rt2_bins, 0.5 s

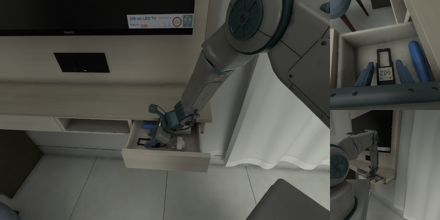R 98 623 679, -40 50 -77, 78 63 0, 48. Camera -122 231 1229, 46 59 -66, 77 -64 -4

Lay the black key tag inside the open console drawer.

0 131 121 196 137 134 128 144
